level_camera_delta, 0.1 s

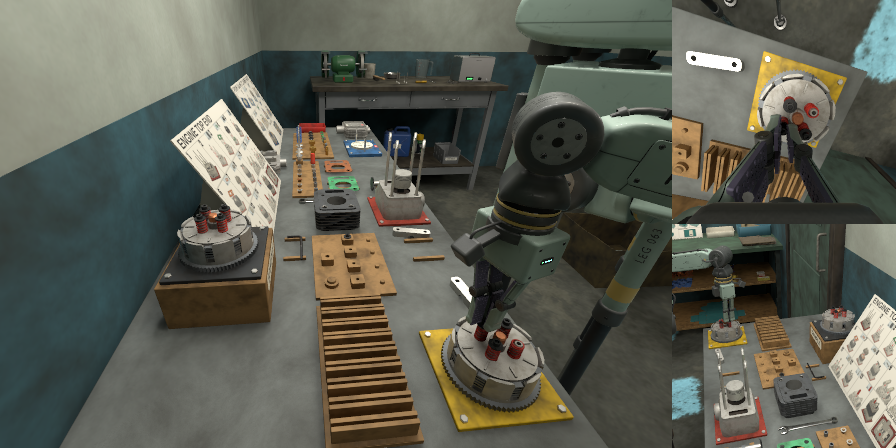R 210 326 312, 0 100 0, 37 0 -93, 7. Base. Camera 431, 0 51 86, 100 -1 0

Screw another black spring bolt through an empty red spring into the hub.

R500500500500500500513 B500500500
